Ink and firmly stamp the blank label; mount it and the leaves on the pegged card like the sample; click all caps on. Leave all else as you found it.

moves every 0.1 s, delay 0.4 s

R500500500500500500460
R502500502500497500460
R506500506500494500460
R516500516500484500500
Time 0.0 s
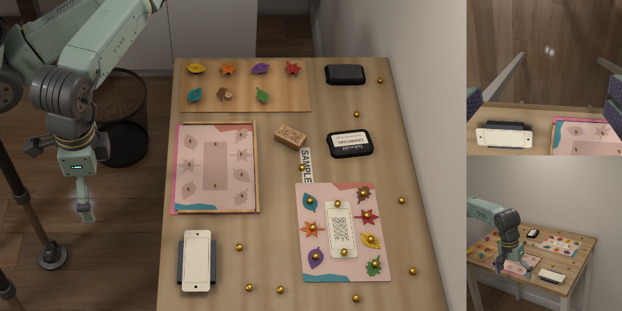C552 R438722409500600500493500600120e459674495

R529500527500471500500
R538500536500461500460
R541500540500457500460
R543500542500456500460
R542500542501456500461
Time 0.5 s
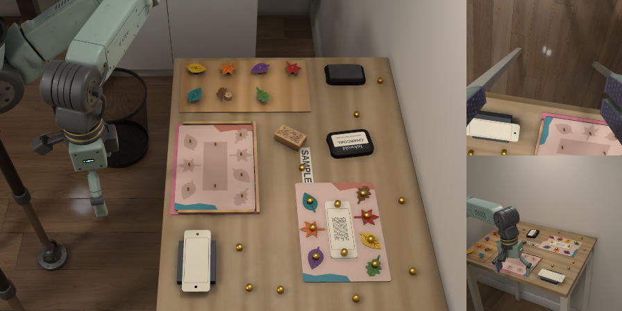C552 R442722413500600500476500597112e458674500

R543500542501455500500e480506526
R543500541501455499500e484508521
R544500542501455499500
R543499542501455500500
R544499542500455500500
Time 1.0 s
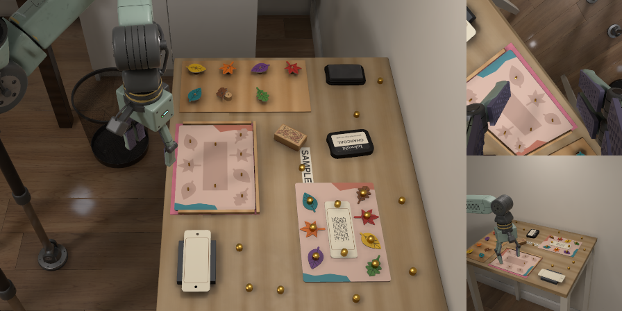C552 R464722434499600500414500551068e443673520

R544500542500455499500e493501507
R543500541501456499500e500508505
R542500540501457499500e502504501
R538504536501461499500
R531509529501468499500
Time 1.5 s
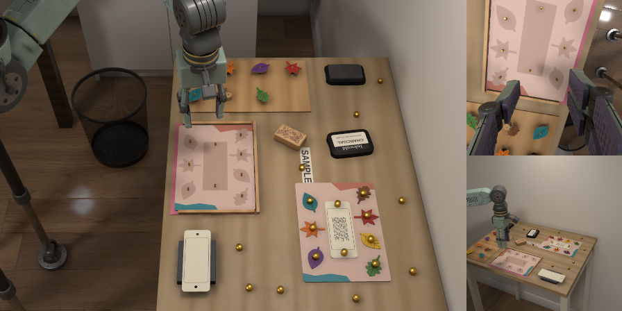C552 R488722457499600499404499471052e435673528

R521513518501479499500
R510513507500491499500
R502509500
R499504499
hold
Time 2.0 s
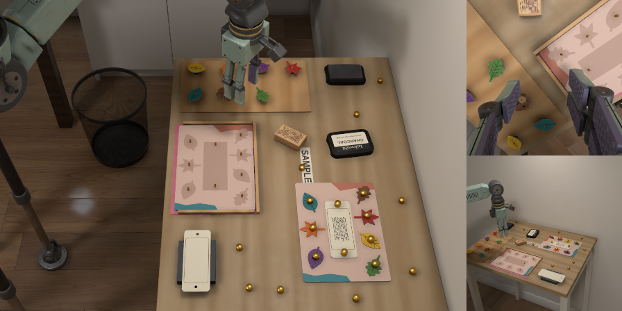C552 R507725475500600500444500417052e435675530

hold
hold
B505499498
B518498492
B534496485
B546495480
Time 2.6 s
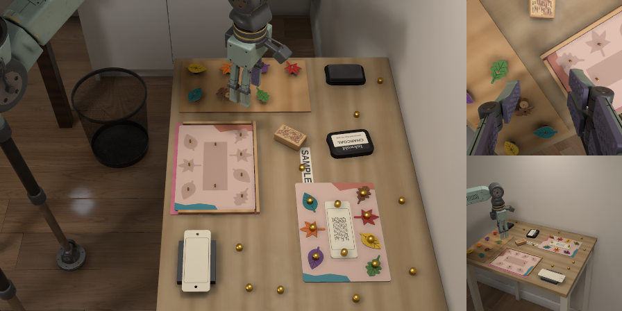C552 R508728476500600500448500415052e435676530

B546495480
B537496484
B520498491
R499498500500500500500
hold
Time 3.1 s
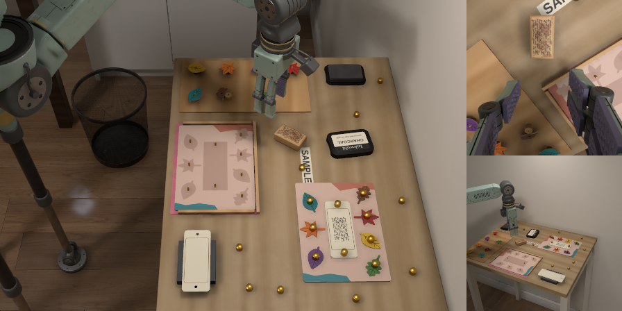C552 R523728467500600500444500417052e450676525

hold
hold
hold
hold
R500503501
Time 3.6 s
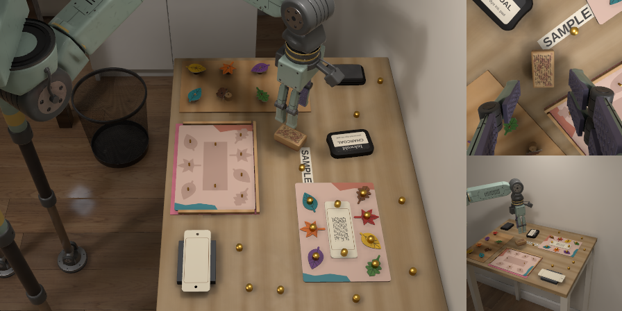C552 R531728462500600500442500419052e463676521

R501508501
R501517501
R500522500
R500519500
R500512500
R500505500
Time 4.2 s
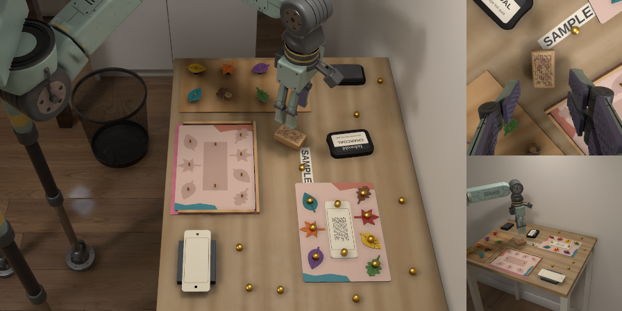C552 R531729462500600500442500419052e463677521

hold
hold
hold
R499508501500498500500
R498517501500497500500
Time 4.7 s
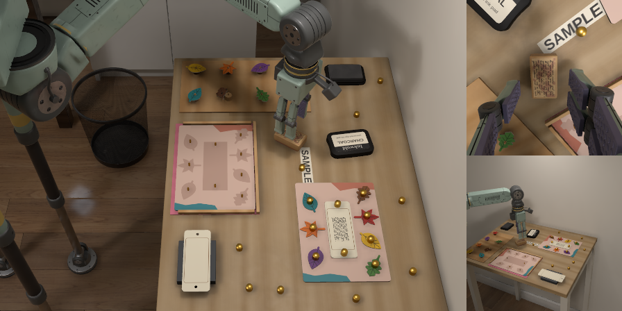C552 R531737462500600500442500419052e463680522

R499520501
R500518500
R500514500
R500511500
R500509500
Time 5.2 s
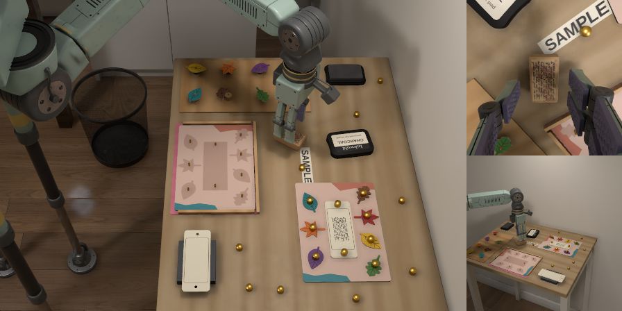C552 R531742463500600500444500417052e463682523

R500506500
R500503500
hold
hold
hold
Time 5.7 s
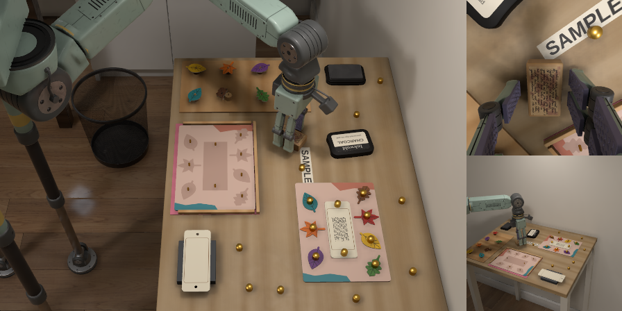C552 R531748463500600500444500417052e464685524

R500500500500500500460
R500500500500500500460
R500500500500500500460
R500500500500500500460
R500500500500500500460
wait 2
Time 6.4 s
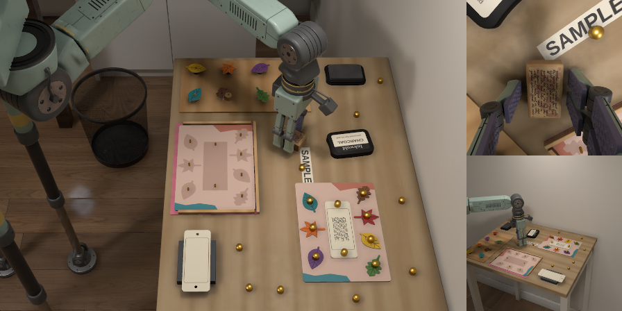C552 R531749463500600500444500417047e464685524

hold
R500494500
R500485500
R505477507500497500500
R513471519500493500500
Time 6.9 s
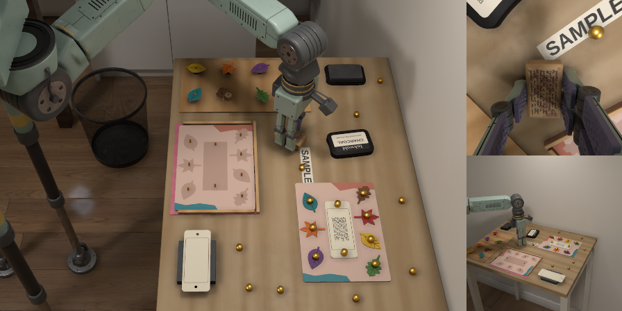C552 R531749463500600500444500417035e464685524

R523475533500488500500
R531487546500484500500
R537498554500481500500
R540501557500480499500
R539500555501481499500
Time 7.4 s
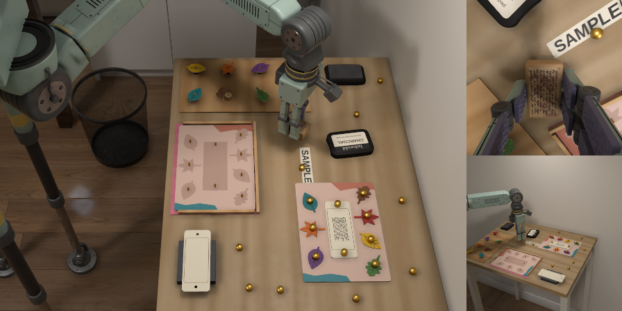C552 R533740466500600500448500415035e463682523

R540500557501480499500
R537503552501481499500
R532507545501484499500
R521510530502489499500
R510513514
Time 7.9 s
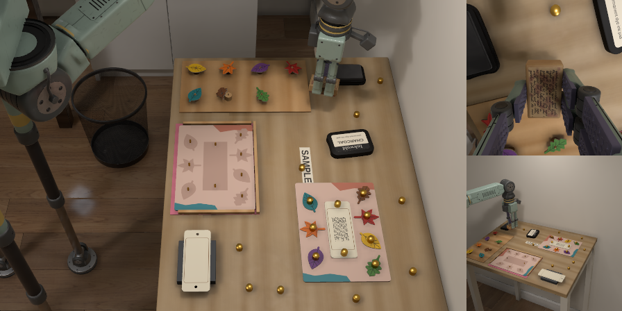C552 R552737493500600499478499402035e466683521

R504511504
R501506501500500500500
R500501500
hold
hold
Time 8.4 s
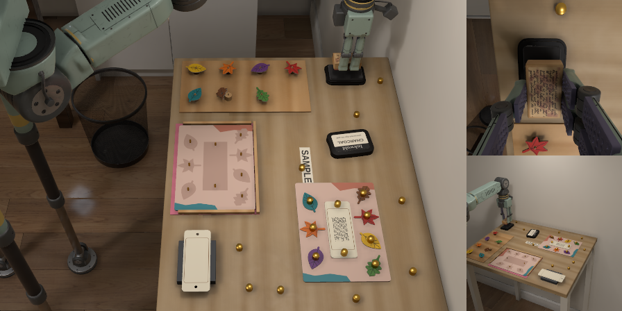C552 R565740512500600500502500400035e475689512

R501505500
R501510499
R500511499
R500509500
R500506501
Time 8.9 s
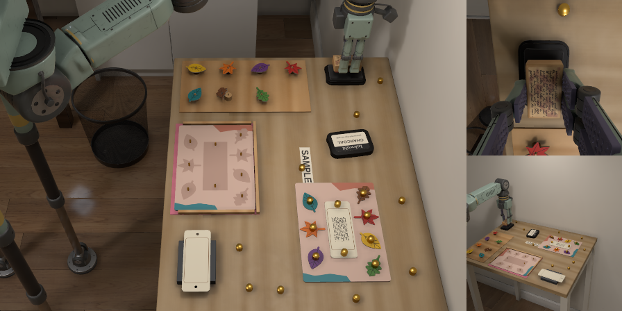C552 R565742512500600500502500400035e475689512

R500507501
hold
R500507500500500500500
hold
hold
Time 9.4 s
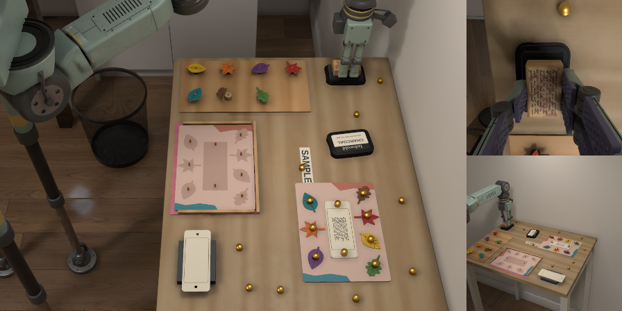C552 R566745512500600500502500400035e476691512

R500508501
R500509501
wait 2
R500501501
R500491500
R497475496500502500500
R492463488500504500500
R482472474500509500500
R473488460500515501500
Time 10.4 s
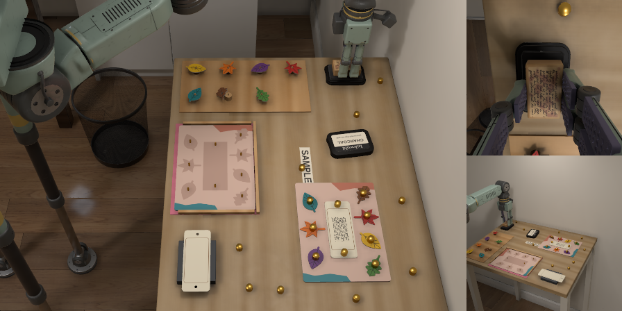C552 R565745512501600500502500400035e475691513

R466498450500519501500
R464500446499520501500
R463500445499520501500
R462500444499521501500
R463500444499521501500
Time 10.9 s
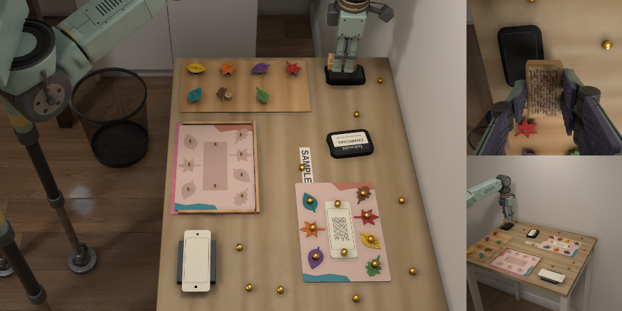C552 R559734502501600501489501401035e470683516

R463501445499520501500
R463501444499521501500
R462500443499521500500
R463500444500521500500
R464500445500520501500
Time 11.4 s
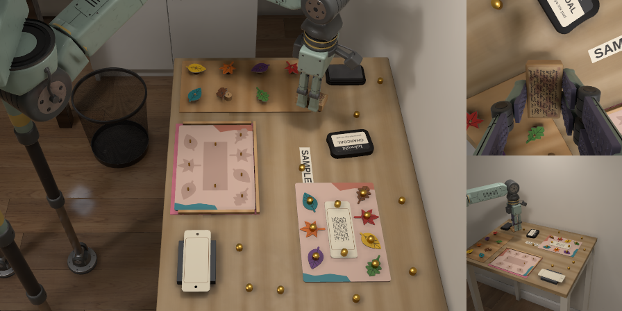C552 R539733474501600501454501411035e463679522

R463500443499521501500
R463500445499521501500
R462500444500521500500
R463500444500520500500
R463500444499521501500
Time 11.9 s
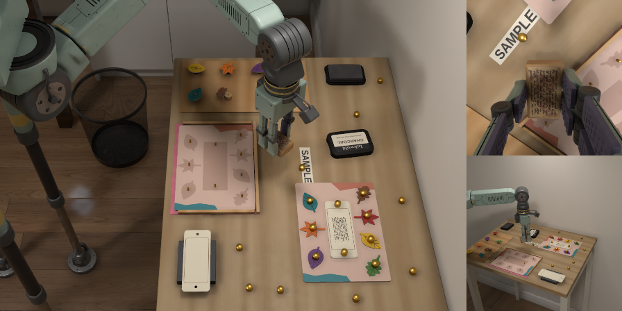C552 R519734445501600501424501435035e466677517

R463500445499521501500e529515462
R464501446500520500500e529517457
R465503447500519500500e524510454
R472510457499516500500
R479518469499512501500
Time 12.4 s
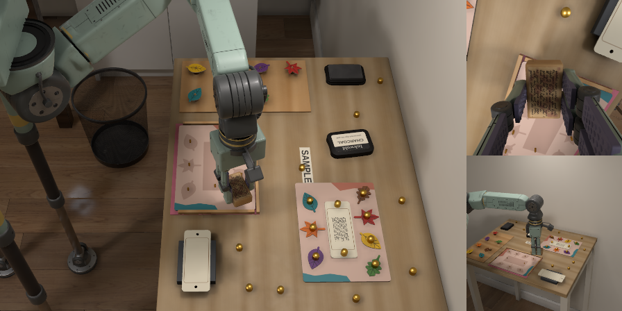C552 R502734419501600501407501464035e476675503

R489520484499506501500
R497514494
R500507499
R500502501500500500500
R500500501
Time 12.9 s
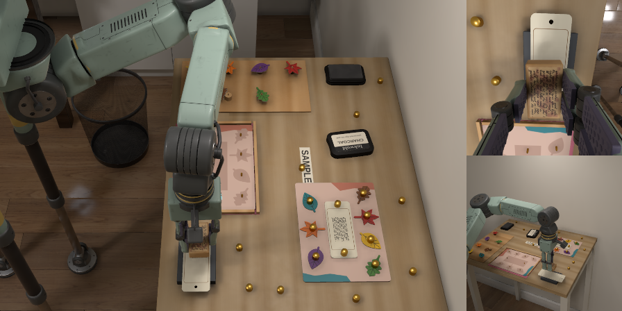C552 R483738392500600500400500498035e487681482

hold
R500500500
R500503498
R499506496
R499508497
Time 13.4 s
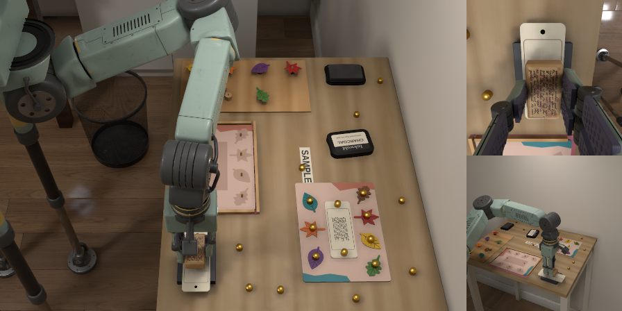C552 R483741390500600500400500500035e488682480

R500509499
R500509500
R500508500
hold
hold
R500499500
